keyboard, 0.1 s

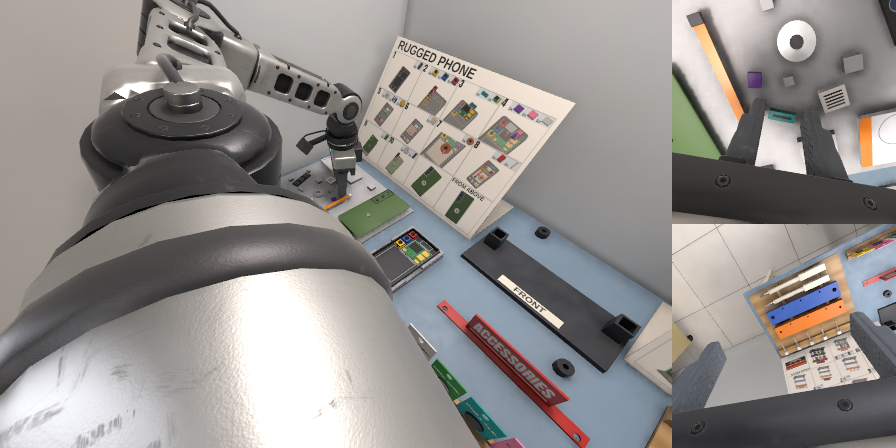R 333 -14 -256, 0 100 0, -40 0 92, 110. L 12 481 545, 0 100 0, -12 0 99, 32. Base. Head 66 49. Camera 507, 0 76 65, 100 0 0

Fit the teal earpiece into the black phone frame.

L> f2
